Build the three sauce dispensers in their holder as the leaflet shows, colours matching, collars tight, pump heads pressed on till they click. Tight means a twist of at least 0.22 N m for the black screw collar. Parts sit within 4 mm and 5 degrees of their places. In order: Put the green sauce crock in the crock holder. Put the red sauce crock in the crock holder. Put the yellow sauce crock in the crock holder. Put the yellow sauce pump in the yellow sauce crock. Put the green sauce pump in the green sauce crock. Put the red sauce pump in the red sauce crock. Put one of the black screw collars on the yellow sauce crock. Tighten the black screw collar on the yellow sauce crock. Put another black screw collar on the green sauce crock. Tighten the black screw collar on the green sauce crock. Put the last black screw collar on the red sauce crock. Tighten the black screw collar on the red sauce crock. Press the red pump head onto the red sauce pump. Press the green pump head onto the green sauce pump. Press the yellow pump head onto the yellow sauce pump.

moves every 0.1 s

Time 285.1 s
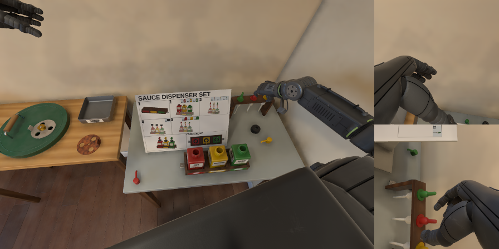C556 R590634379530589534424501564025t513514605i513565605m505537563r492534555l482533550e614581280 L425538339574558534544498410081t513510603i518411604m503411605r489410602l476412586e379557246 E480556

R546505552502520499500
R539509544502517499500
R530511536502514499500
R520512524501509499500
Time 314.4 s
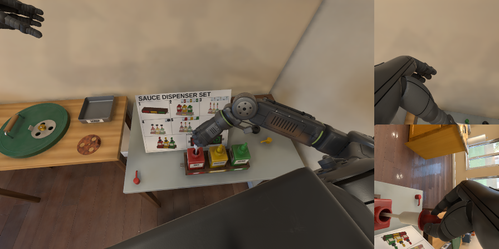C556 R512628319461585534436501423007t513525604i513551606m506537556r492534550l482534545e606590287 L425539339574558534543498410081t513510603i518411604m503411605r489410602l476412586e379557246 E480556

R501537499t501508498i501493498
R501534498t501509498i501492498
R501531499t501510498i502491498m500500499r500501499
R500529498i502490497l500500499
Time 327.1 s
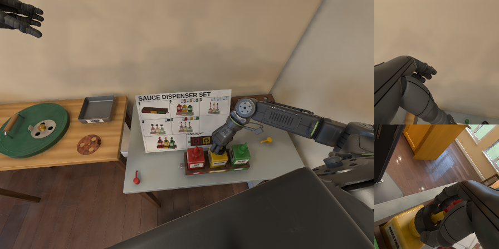C556 R536650321500600499418500443041t513512604i520565605m506566605r491536547l482535542e606585291 L425538339574558534543498410081t513510603i518411604m503411605r489410602l476412586e379557246 E480556

R500508499
R500505499
hold
hold
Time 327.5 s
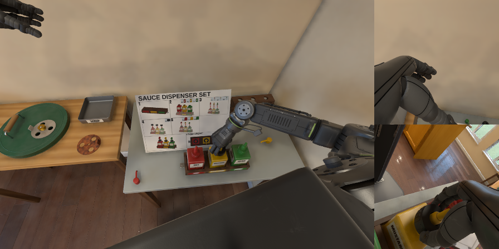C556 R536652322500600500418500443041t513512604i521565605m506565605r491536547l482535542e606586291 L425538339574558534543498410081t513510603i518411604m503411605r489410602l476412586e379557246 E480556

hold
R500501500500522500500t501518497i498494499m499490498
R500501500500545500500t502528493i498488498m499486496r500500501l500500501
R500501500500563500500t502533490i498485497m499483495r500501500
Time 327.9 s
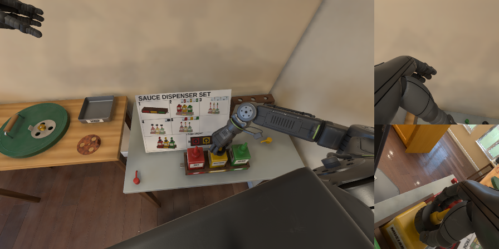C556 R536653322501600500408501460040t514512604i520565605m505565605r491535547l482535543e609584288 L425539339574558534543498410081t513510603i518411604m503411605r489410602l476412586e379557246 E480556

R501502499500568500500t502534490m500483495
R500501499500568501500t502533490e518491471
R499501499500567502500t501531491e509516458
R498501500501567502500t501529492i498487498m499484496l501500499
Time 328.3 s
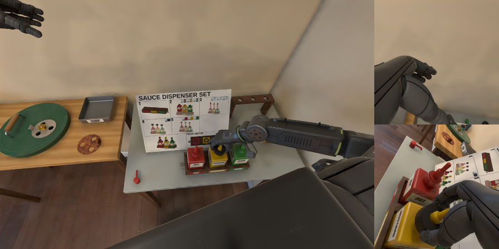C556 R536653322501600499406502535039t513513604i520564605m506565605r491536547l481535543e616580280 L425539340574558534543498410081t513510603i518411604m503411605r489410602l476412586e379558247 E480556

R500501501502568502500t502527493i498490498m499486496
R502501501502570500500t503524495i499492499m500488497
R503500501502568500500t503523495i499494499m500489497
R502500500501550500500t503521496m500490497
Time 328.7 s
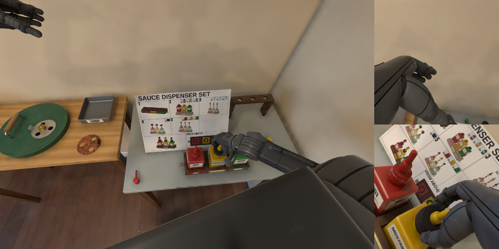C556 R535653322499600499457500590040t512512604i520564605m505565605r491536547l482535542e606601257 L425538340574558534543498410081t513510603i518411604m503411605r489410602l476412586e379558247 E480556

hold
Rt502522496m500489497
Rt502524495i499491499m500488497
Rt502525495m500487497
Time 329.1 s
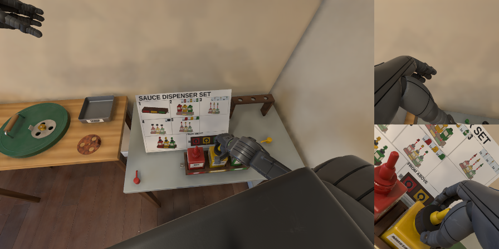C556 R536653322499600500479500598040t513512604i520565605m505565605r491536547l482535542e599608250 L425539340574558534543498410081t513510603i518411604m503411605r489410602l476412586e379557246 E480556

Rt502526494i499490499
Rt501513498i499495499m500493498
R501501499500499499500t500499500i500500499m500499500
R501501499500498499500t500499500i500501500m500501500
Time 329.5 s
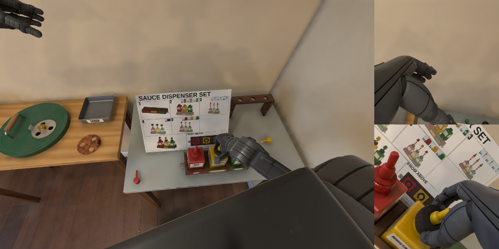C556 R536653322499600500479500598041t513511604i520565605m505566605r491536547l482535542e599608250 L425539340574558534543498410081t513510603i518411604m503411605r489410602l476412586e379557246 E480556

R501500499500497499500t500498500i500502500m500502500
R501500499500485500500t500498500i500502500m500502500
R501500499500466500500t500498500i500503500m500503500
R500500499500447500500t500495500i500505500m500505500r500498502l500498502
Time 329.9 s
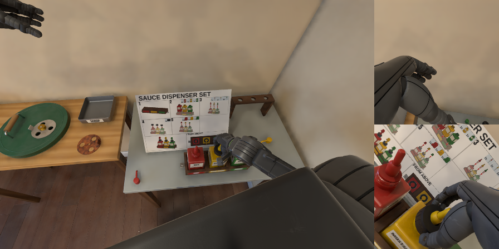C556 R536653322500600500464500593047t513509604i520568605m505568605r491536547l482535542e604604254 L425538339574558534543498410081t513510603i518411604m503411605r489410602l476412586e379557246 E480556

R500500499500437501500t500497500m500504500r500499502l500498504
R502499499499434501500r500498506l500499503
R505498501499436501500r500500504l501500505
R507498503500437500500t500501500r500500503
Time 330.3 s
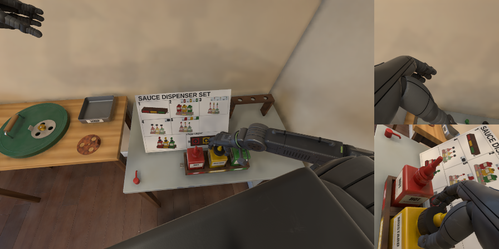C556 R535654321501600499410502544053t513506604i520572605m505572605r491534552l482533546e615582277 L425539339574558534544498410081t513510603i518411604m503411605r489410602l476412586e379557246 E480556

R505497502500437501500r500500502
R501496500500434502500
R498496498499433503500r500500502l500500501
R497496499499441503500
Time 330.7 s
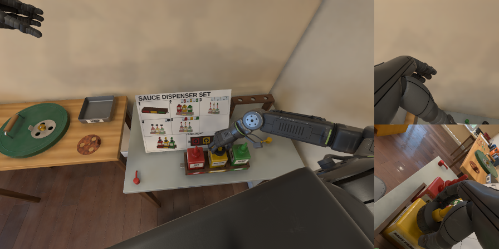C556 R537653322502600501404502473053t513506604i520572605m505572605r491534554l482533549e611582287 L425538339574558534544498410081t513510603i518411604m503411605r489410602l476412586e379557246 E480556

R498497500499462502500r500500501
Rr500499501
R500499499499494500500
hold
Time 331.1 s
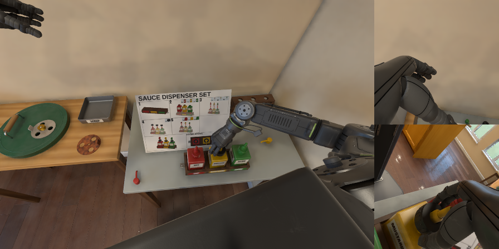C556 R536653322500600500418500443053t513506604i520572605m505572605r491534555l482533550e606586290 L425539339574558534543498410081t513510603i518411604m503411605r489410602l476412586e379557246 E480556

hold
Rt500503500i500497500m500498500
R500500499500501500500t500506500i500495500m500492500
Ri500495500m500495500
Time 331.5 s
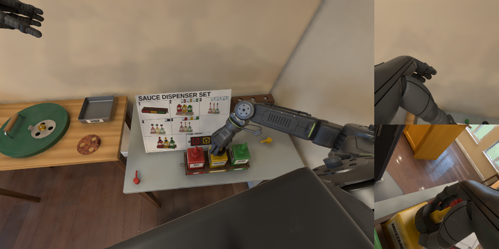C556 R536653322499600500418499442048t513509604i520570605m505570605r491534556l482533550e606586291 L425538339574558534543498410081t513510603i518411604m503411605r489410602l476412586e379557246 E480556

R500500498500505500500t500505500i500495500m500495500
R500500499500523500500t499500500i500499500m500501500
R501500499500544500500t500511499i499495500m500494499r500500499
R501500499501559499500t502524495i499489498m500488497r500500497l500500498
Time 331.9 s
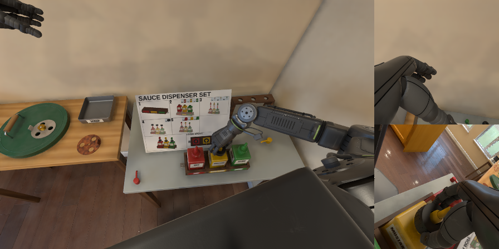C556 R536653322500600500408500461043t511511604i520567605m505567605r492534555l482533550e609584288 L425539339574558534543498410081t513510603i518411604m503411605r489410602l476412586e379557246 E480556

R501500498501565500500t505533490i498484497m500484495e524477477
R500499498500566501500t505531491i498483497l501500498e518491471
R498499497500565502500t505532490i498481496m500482495r500500498l501501498
R497499497501565502500t505531490m500483495r500500498e498539445
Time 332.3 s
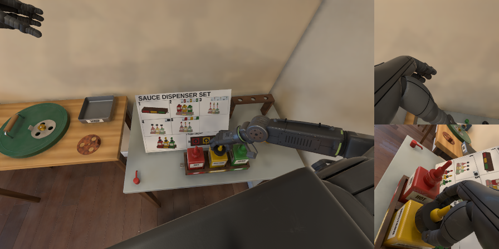C556 R537654322502600499403502526039t511514604i520567605m505566605r492534553l482533548e615579279 L425538339574558534543498410081t513510603i518411604m503411605r489410602l476412586e379557246 E480556

R498499498502567501500t505530491i499484497m500485496r500500498l500500498
R500499500502570501500t506527493i498487498m499487497r500500498l500500498
R502499500502569500500t507525494i498488498m499488497r500500498
R502499499501551500500t507522495i498489498m500489497r500500498l500500498
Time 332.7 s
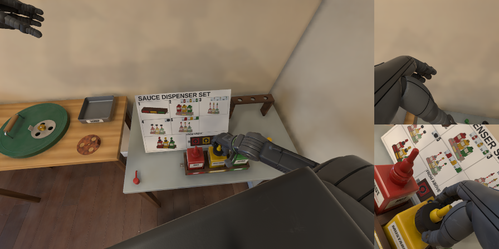C556 R535653322499600499455500590039t512513604i520566605m505565605r492534550l482534545e606601256 L425538339574558534543498410081t513510603i518411604m503411605r489410602l476412586e379557246 E480556

R501499499501529499500t505521496m500490498r500501498
Rt503520496i499490499m500491498l500501498
hold
Rt502520496r500501499
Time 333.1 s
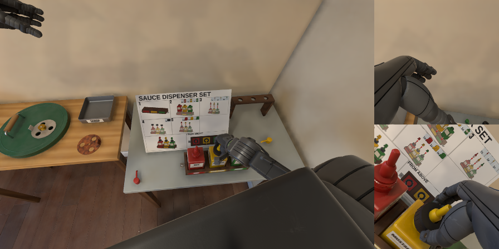C556 R536653322500600500479500598040t514513604i520566605m504565605r492534548l482535543e599608249 L425539340574558534543498410081t513510603i518411604m503411605r489410602l476412586e379557246 E480556

R501499499t502522495i499488498m500490497
Rt502523495r500501499
Rt502519496i499490498m500491498
Rt501507499i500496499m500497499
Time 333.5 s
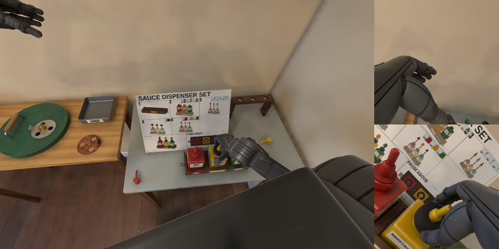C556 R536653322500600500479500598040t514513604i520566605m504565605r492535547l482535543e599608249 L425539339574558534543498410081t513510603i518411604m503411605r489410602l476412586e379557246 E480556

R500499499500499500500t500499500i500501500m500501500
R500499499500498500500t500499500i500501500m500501500r500499501
R500499499500494500500t500498500i500502500m500502500
R500499499500477501500t500498500i500502500m500502500
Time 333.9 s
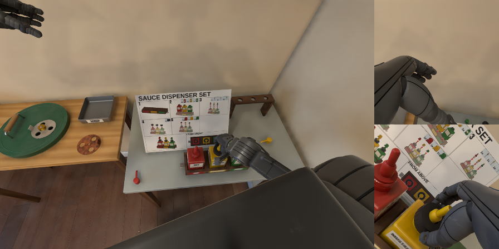C556 R536653322500600500477500597044t513511604i520568605m504567605r492535548l482535543e599608250 L425539339574558534543498410081t513510603i518411604m503411605r489410602l476412586e379557246 E480556

R500500499500457501500t500495500i500505500m500505500l500500501
R500500499500442501500t500495500i500504500m501506500r500500502l500499503
R500499499500436501500t500497500i500502500m501504500r500499505l501498503
R503499499500435500500r500500504l500499504
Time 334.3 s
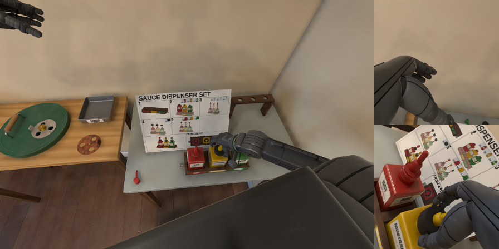C556 R535654321500600500428500569054t513506604i520572605m505572605r492534550l482534545e613591267 L425539340574558534544498410081t513510603i518411604m503411605r489410602l476412586e379558246 E480556

R505498501500437500500t499501500r500500502
R506498502500437500500r500500502l500500503
R503497502500436501500
R500497500499433502500
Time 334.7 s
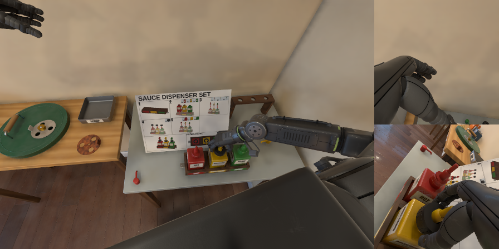C556 R537654322503600501400503503053t512507604i520572605m505573605r492534553l482533548e614579284 L425539339574558534544498410081t513510603i518411604m503411605r489410602l476412586e379557246 E480556

R498496499499433503500r500500502l500500501
R498497499498449503500
R498497499499470502500
hold
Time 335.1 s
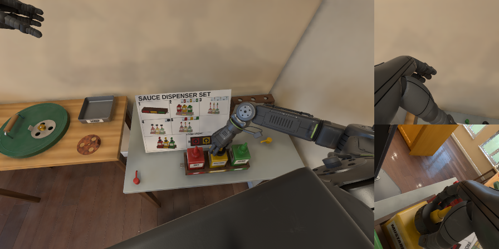C556 R536653322499600500417499445053t512507604i520572605m505573605r492534555l482533549e606586290 L425539339574558534544498410081t513510603i518411604m503411605r489410602l476412586e379557246 E480556

hold
hold
hold
Rt500505500i500496500m500495500
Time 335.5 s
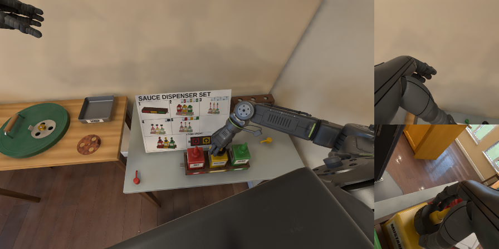C556 R536653322499600500418499442053t512507604i520572605m505573605r492534555l482533549e606586291 L425538339574558534543498410081t513510603i518411604m503411605r489410602l476412586e379557246 E480556

R500500499500501499500i500490500m500490500
Rt500505500i500495500m500493500
R500500499500505500500t500499500i500495500m500495500
R501500499500523500500t501506499m500498499
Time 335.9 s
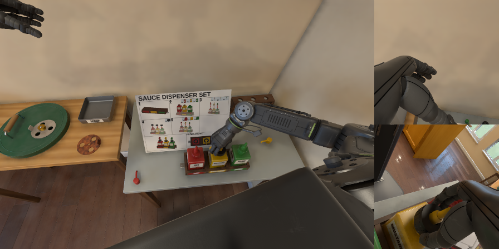C556 R536653322500600500417500444044t512509604i520566605m505566606r492534555l482533549e606586291 L425539339574558534543498410081t513510603i518411604m503411605r489410602l476412586e379557246 E480556

R501500499500544500500t502519497i499491498m500492497r500500498l501500499
R501500499500559500500t503532493i498486497m500487496l501500498
R501500499500566500500t503533491i498484496m500485495r500500497e524478477
R500500497500567501500t504533490i498482496m499483495l500500498e518494468
